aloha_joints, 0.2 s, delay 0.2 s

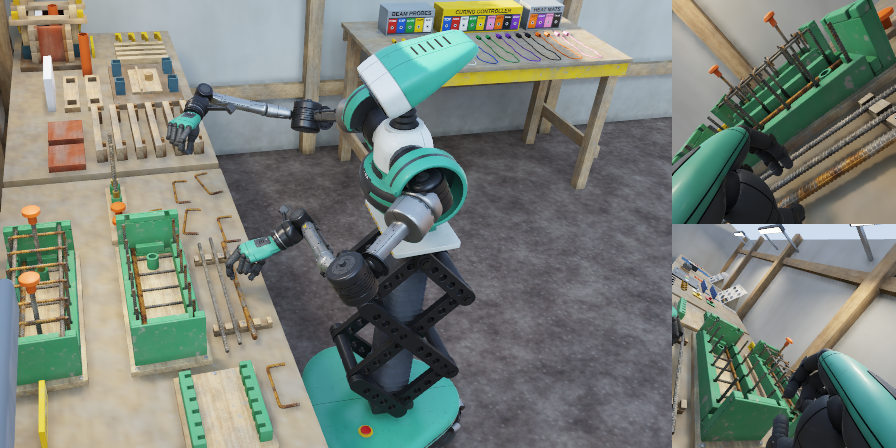R joints 49 54 -23 72 122 -72 -67, 578 -301 239, 25 51 -82, 37 73 57, 9, tips 18 30 106, 18 64 108, 6 43 74, -10 40 66, -21 39 60. L joints 69 37 -97 122 5 -87 97, 459 49 60, 31 2 -95, -95 -6 -31, 39, tips 15 -20 124, 24 -74 125, 6 -74 125, -10 -40 66, -21 -39 60. Torso joints 268. Base. Camera 696 1618 1284, -25 -80 -55, -97 25 7
[1.207, 0.649, -1.690, 2.122, 0.083, -1.520, 1.695, 0.40, 0.015, -0.020, 0.124, 0.024, -0.074, 0.125, 0.006, -0.074, 0.125, -0.010, -0.040, 0.066, -0.021, -0.039, 0.060, 0.848, 0.941, -0.395, 1.265, 2.124, -1.257, -1.175, 0.10, 0.018, 0.030, 0.106, 0.018, 0.064, 0.108, 0.006, 0.043, 0.074, -0.010, 0.040, 0.066, -0.021, 0.039, 0.060, 0.268, 0.000, 0.000, 0.000]

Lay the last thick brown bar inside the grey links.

[1.171, 0.633, -1.724, 2.034, 0.031, -1.449, 1.739, 0.27, 0.015, -0.027, 0.125, 0.024, -0.067, 0.125, 0.006, -0.066, 0.125, -0.010, -0.040, 0.066, -0.021, -0.039, 0.060, 0.848, 0.941, -0.395, 1.264, 2.124, -1.257, -1.176, 0.10, 0.018, 0.030, 0.106, 0.018, 0.064, 0.107, 0.006, 0.043, 0.074, -0.010, 0.040, 0.066, -0.021, 0.039, 0.060, 0.268, 0.000, 0.000, 0.000]
